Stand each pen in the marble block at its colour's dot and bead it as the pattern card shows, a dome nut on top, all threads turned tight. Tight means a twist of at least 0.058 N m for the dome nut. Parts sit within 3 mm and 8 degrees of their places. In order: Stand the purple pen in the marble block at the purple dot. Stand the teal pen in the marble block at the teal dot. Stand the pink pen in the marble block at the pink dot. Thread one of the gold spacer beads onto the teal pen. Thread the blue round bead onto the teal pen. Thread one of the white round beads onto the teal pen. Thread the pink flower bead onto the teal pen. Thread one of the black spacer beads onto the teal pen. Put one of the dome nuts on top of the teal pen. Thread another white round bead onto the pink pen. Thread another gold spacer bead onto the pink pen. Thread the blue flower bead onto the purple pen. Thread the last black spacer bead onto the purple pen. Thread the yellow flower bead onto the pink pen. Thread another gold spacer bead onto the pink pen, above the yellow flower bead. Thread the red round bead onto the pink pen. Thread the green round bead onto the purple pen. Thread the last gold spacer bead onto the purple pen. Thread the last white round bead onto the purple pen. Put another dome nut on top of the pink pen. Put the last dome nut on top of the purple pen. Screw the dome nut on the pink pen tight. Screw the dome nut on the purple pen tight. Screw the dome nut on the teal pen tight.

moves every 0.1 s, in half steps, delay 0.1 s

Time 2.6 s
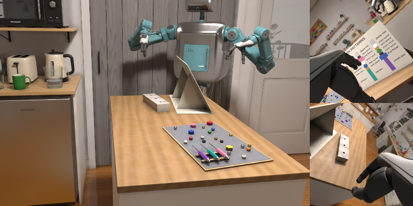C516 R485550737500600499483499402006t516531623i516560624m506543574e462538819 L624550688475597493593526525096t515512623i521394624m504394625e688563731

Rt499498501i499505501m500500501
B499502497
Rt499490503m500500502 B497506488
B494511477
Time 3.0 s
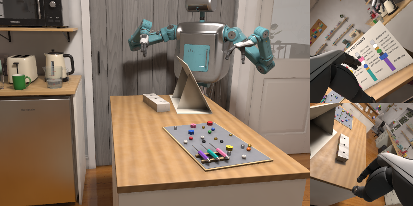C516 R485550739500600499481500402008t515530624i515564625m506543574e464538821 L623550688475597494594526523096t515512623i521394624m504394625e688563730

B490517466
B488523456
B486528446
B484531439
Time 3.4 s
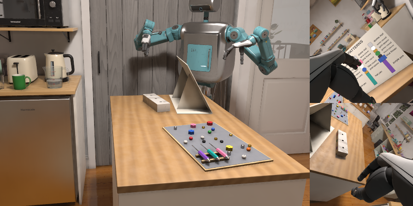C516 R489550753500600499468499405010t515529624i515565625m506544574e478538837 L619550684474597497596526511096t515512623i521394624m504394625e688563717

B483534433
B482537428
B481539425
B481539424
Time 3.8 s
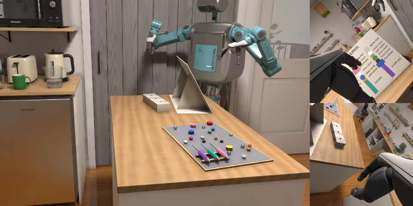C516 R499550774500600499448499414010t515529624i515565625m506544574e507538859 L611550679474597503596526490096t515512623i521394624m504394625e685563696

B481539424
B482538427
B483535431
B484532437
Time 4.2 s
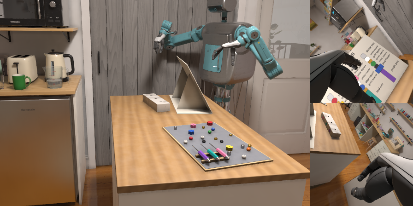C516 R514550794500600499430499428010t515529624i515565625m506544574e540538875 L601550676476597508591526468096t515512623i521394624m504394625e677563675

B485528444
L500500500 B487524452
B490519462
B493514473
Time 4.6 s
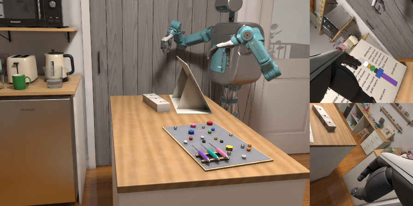C516 R526550805500600499420499440010t515529624i515565625m506544574e564538881 L594550675477597512585526455096t515512623i521394624m504394625e670563663

B496508484
hold
B499502499
B499505500
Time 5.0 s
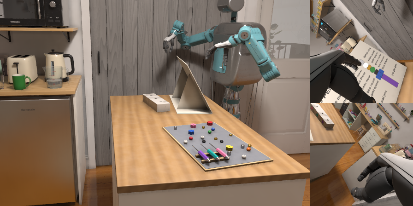C516 R528550807500600499418499442010t515529624i515565625m506544574e569538881 L593550675478597513584526452096t515512623i521394624m504394625e668564661

B498508498
B497512497
B495516496
B495519495
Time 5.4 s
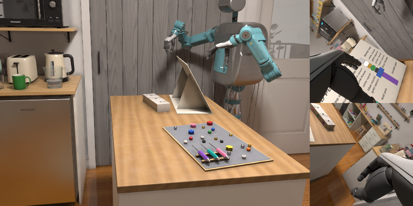C516 R531550803500600499418500443010t515529624i515565625m506544574e572538877 L594550671478597513584526452096t515512623i521394624m504394625e670564656

B494521494
B494524494
B493528493
B492531492
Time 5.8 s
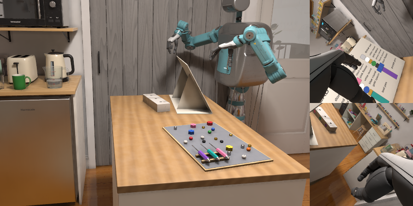C516 R537550796500600499417499444010t515529624i515565625m506544574e580538869 L598550662478597513583526450096t515512623i521394624m504394625e673564646

B491534492
B491536491
B490539490
B489542489
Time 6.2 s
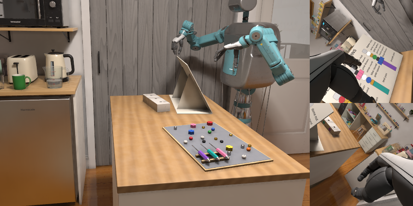C516 R545550785500600499415499447010t515529624i515565625m506544574e590538857 L603550649478597514581526448096t515512623i521394624m504394625e677563631

B489545489
B488547488
B487549488
B487552487
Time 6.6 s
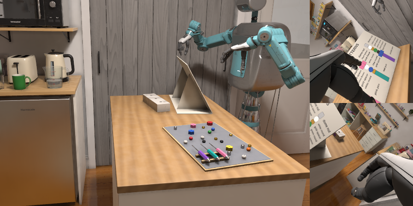C516 R556550770500600499414499450010t515529624i515565625m506544574e604538840 L609550632479597515579526445096t515512623i521394624m504394625e683563611

B487554486
B486556486
B485558486
B485560485
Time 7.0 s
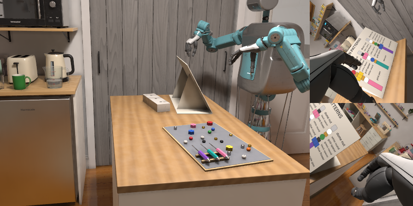C516 R568550751500600499411499454010t515529624i515565625m506544574e619538819 L615550611479597516577526441096t515512623i521394624m504394625e688563587

B485562484
B484564484
B484565483
B483567483
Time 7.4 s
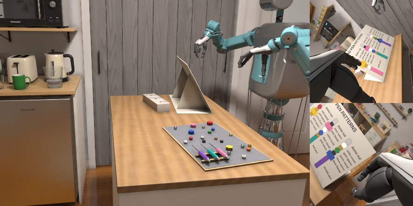C516 R581550730500600499409499458010t515529624i515565625m506544574e635538795 L621550588480597517574526437096t515512623i521394624m504394625e692563560

B483568483
B483569483
B483570482
B482570482
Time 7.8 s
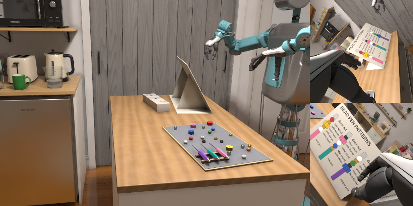C516 R594550706500600499407499463010t515529624i515565625m506544574e651538768 L625550562481597518570526434096t515512623i521394624m504394625e695563530

B482571482
B482572482
B482572482
B482572482
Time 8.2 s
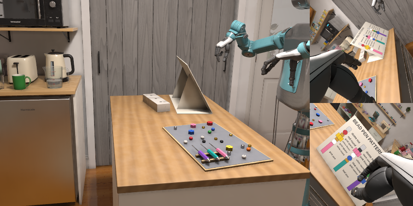C516 R606550680500600499405499468010t515529624i515565625m506544574e667538739 L629550534482597519566526430096t515512623i521394624m504394625e697563499

B483573482
B483573482
B482572482
B482572482
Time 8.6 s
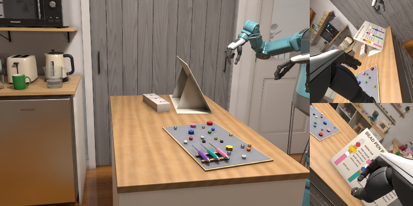C516 R616550653500600500403499474010t515529624i515565625m506544574e680538709 L631550506483597520562526426096t515512623i521394624m504394625e697563468

B482572482
B482571482
B483570482
B483569482
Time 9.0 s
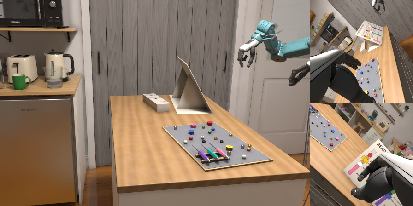C516 R625550626499600500402499479010t515529624i515565625m506544574e692538678 L632550479484597521558526423096t515512623i521394624m504394625e695563437

B483568483
B483567483
B484565484
B484564484
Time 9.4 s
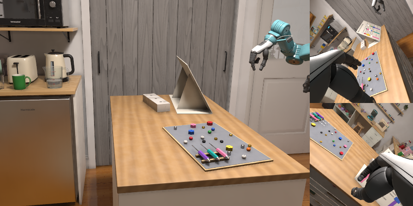C516 R632550601499600500401499484010t515529624i515565625m506544574e702538649 L631550453485597521554526420096t515512623i521394624m504394625e692563408

B484562484
B485561485
B486559485
B486557486
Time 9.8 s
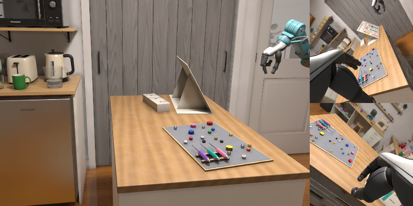C516 R637550577499600500401499489010t515529624i515565625m506544574e709538622 L629550430486597522550526417096t515512623i521394624m504394625e688563381

B486554486
B487552487
B487550487
B488548488
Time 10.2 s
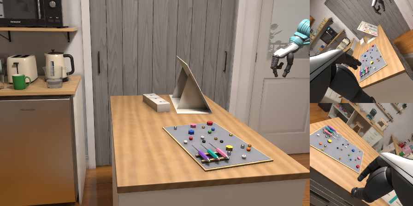C516 R640550557499600500400499493010t515529624i515565625m506544574e714538599 L626550410487597523546526415096t515512623i521394624m504394625e683563359

B488545489
B489542489
B490540490
B491537491
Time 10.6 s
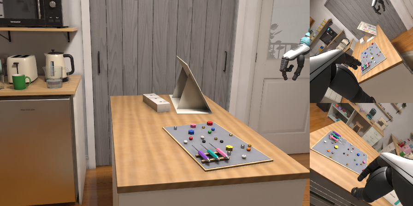C516 R643550540499600500400499497010t515529624i515565625m506544574e718538579 L624550394488597523544526414096t515512623i521394624m504394625e679563341

B491534491
B492531492
B493529493
B493526494
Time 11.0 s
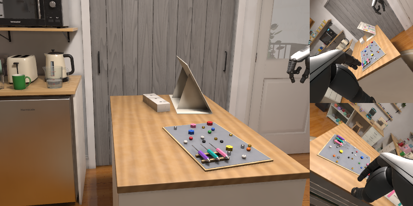C516 R644550527499600500400499499010t515529624i515565625m506544574e720538565 L621550382489597523541526413096t515512623i521394624m504394625e675564327

B494522494
B495519495
B496516496
B497512497
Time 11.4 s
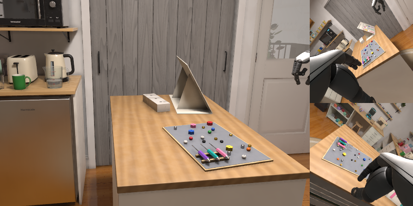C516 R645550520499600500400499501010t515529624i515565625m506544574e721538556 L620550374489597523540526412096t515512623i521394624m504394625e672564319

B498509498
B498506498
hold
B500502499
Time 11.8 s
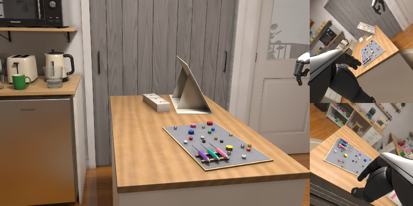C516 R645550517499600500400500501010t515529624i515565625m506544574e722538553 L619550372489597524540526412096t515512623i521394624m504394625e672564316

B501504498
B502507496
B502510494
B503514491
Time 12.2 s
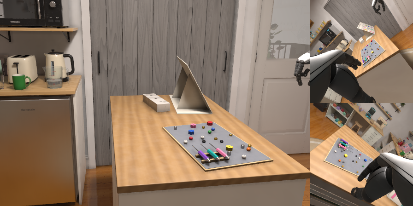C516 R644550516499600500400499503010t515529624i515565625m506544574e722538551 L617550371490597524539526411096t515512623i521394624m504394625e669564315

B504518489
B505521487
B506523485
B506526483
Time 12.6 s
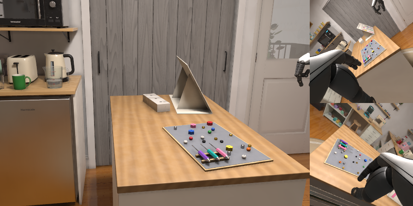C516 R643550511499600500400499507010t515529624i515565625m506544574e721538543 L610550368490597524535526410096t515512623i521394624m504394625e659564310

B507529481
B508533479
B508536477
B509538475
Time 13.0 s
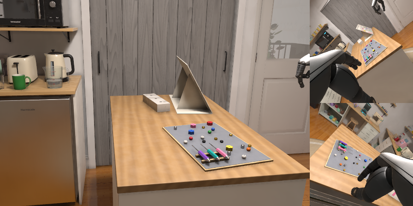C516 R640550504499600500401499513010t515529624i515565625m506544574e721538531 L598550363492597525529526408096t515512623i521394624m504394625e644563302

B510540473
B511543472
B512546470
B512549469
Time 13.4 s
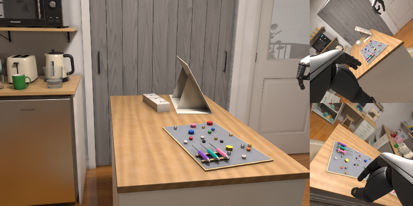C516 R636550496499600500402499522010t515529624i515565625m506544574e719538515 L582550359494597525521526406096t515512623i521394624m504394625e622563294

B513552467
B514554465
B514555464
B514557463
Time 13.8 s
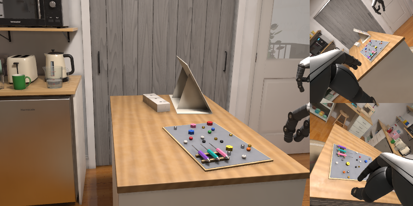C516 R630550485499600500405499532010t515529624i515565625m506544574e714538496 L561550355497597526511526404096t515512623i521394624m504394625e594563286

B515559461
B516561460
B517563459
B517565458
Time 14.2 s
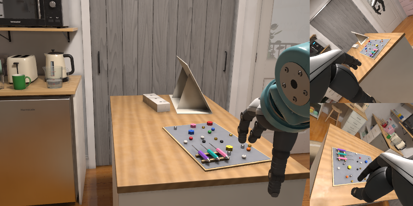C516 R622550474499600500410499543010t515529624i515565625m506544574e707538474 L537550353500597526499526403096t515512623i521394624m504394625e562563281

B517566457
B518567457
B518568456
B518570455
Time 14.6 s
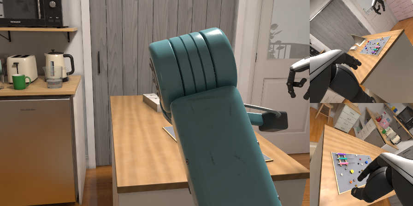C516 R611550463499600500417499555010t515529624i515565625m506544574e695538451 L511550355504597525486526404096t515512623i521394624m504394625e525563279

B519571454
B519571454
B519571453
B519571453
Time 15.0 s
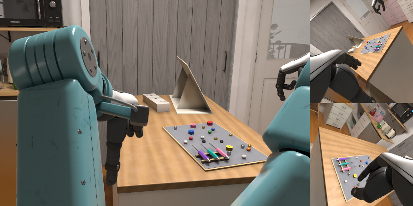C516 R598550453499600500425499567010t515529624i515565625m506544574e680538429 L483550360507597525472526407096t515512623i521394624m504394625e487563284

B519572453
B519572453
B519572453
B519572453
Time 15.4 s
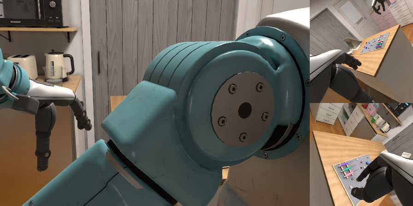C516 R584550445499600500436499577010t515529624i515565625m506544574e661538410 L457550370511597523459526413096t515512623i521394624m504394625e449563294

B519572453
B519572454
B519571454
B519570455
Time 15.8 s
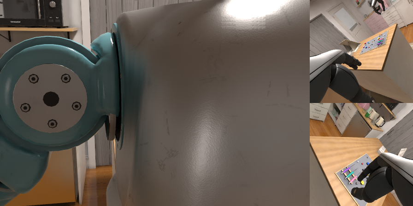C516 R568550439499600500448499585010t515529624i515565625m506544574e640538393 L432550383514597522447526419096t515512623i521394624m504394625e413563309

B518569455
B518568456
B518566457
B517565458
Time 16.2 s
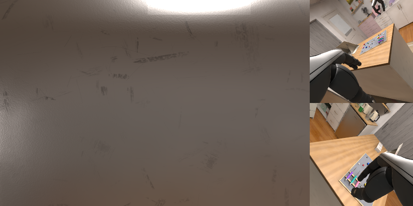C516 R553550435499600501460499592010t515529624i515565625m506544574e618538380 L410550399517597519436526428096t515512623i521394624m504394625e381563328

B516564458
B516563459
B516561460
B515559462
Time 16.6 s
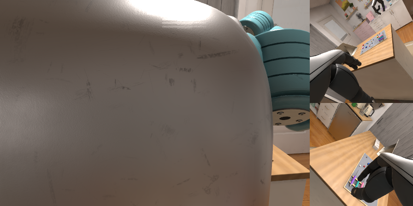C516 R539550434499600501472499596010t515529624i515565625m506544574e596538371 L392550416519597517427526436096t515512623i521394624m504394625e355563350

B515556463
B514554465
B513552466
B512550467
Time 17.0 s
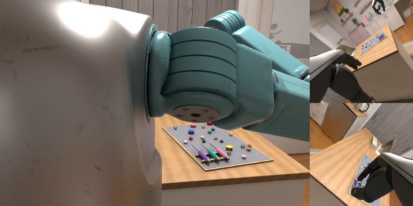C516 R526550434500600501483499599010t515529624i515565625m506544574e576538365 L379550433521597515421526445096t515512623i521394624m504394625e334563371

B512548469
B511546471
B511543473
B510540474
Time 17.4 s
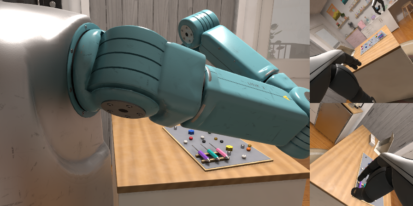C516 R516550436500600501492499600010t515529624i515565625m506544574e559538363 L369550448522597513416526452096t515512623i521394624m504394625e319563390

B509537476
B508534478
B508531480
B507528481
